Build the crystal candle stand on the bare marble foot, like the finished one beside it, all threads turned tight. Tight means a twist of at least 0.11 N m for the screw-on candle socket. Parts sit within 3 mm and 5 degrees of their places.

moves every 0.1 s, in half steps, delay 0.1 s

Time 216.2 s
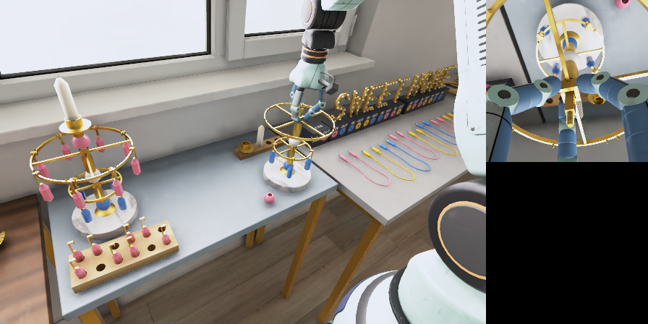C538 R549589414501600500401501511018t500485647i517509646m486508647e564477345

R500500500
hold
hold
Rt500503499i497498499m504498499
R500496500t500499500i499500500m501500500
R500488500t500498500i502501500m498501500
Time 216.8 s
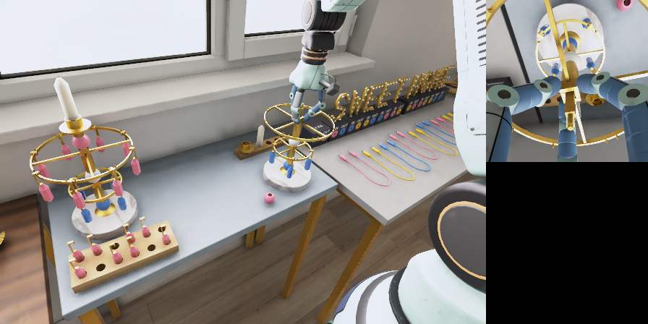C538 R549588414501600500400501509019t500484647i517510647m485509648e564476345

R500478500t500496500i504502500m496502500
R500454500t500489499i509505499m490505499
R496436495501500498500t500480500i517510500m483510499
R481434478508502496500i512507500m486508499
R460448456515506493500t500490500i507504500
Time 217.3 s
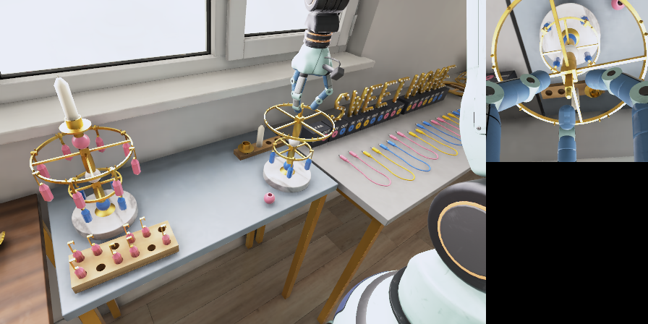C538 R548576413503600503400502509052t500466647i531518647m471517647e565472337

R442486433516510491500
R430524422514512490500
R424546421511514488500
R425556422509512487500
R437572430507512490500
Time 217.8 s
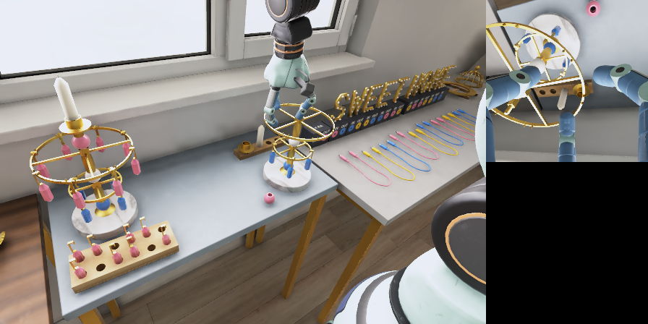C538 R530582393515598515403512521058t500463647i532518646m468519646e560469327

R453588438507512493500
R476602457506508495500
R498612474504506498500
R515616489
R522612496501504503500
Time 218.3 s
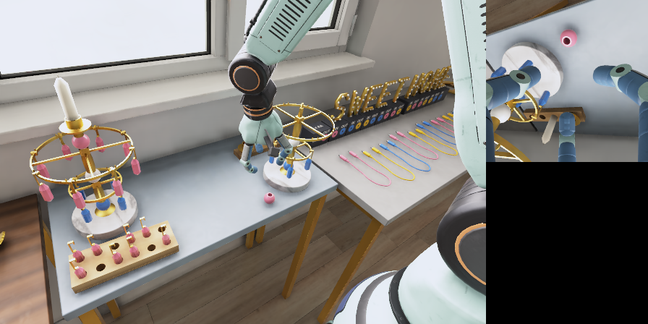C538 R526609383521596519405515528058t500463647i532518646m468519646e546478337

R523594499
R520576499
R513552499
R508530498
R504514501502502501500
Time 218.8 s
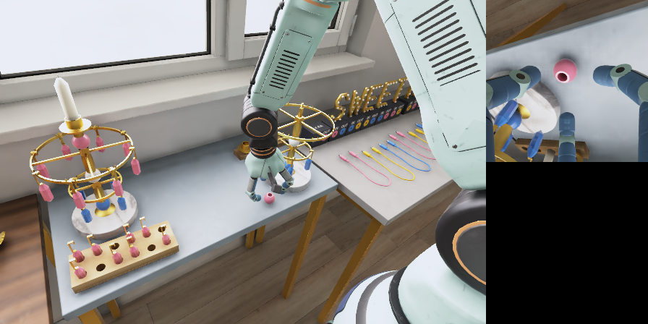C538 R530628383520596519405514529058t500463647i532518646m468519646e540487347

R502506501
hold
hold
R503508502t500505500i496498500m504498500
R505518506
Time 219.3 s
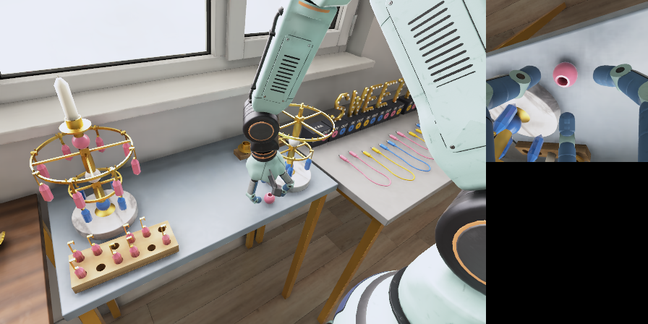C538 R530629383520596519406514530057t500464647i532518646m468518646e539488348

R509532511t500506500i496498500m504498500
R511542512t500505500i496498500m504497500
R509536511t500505500i496498500m504497500
R507524507t500505500i496498500m504498500
R503512502t500505500i496498500m504498500
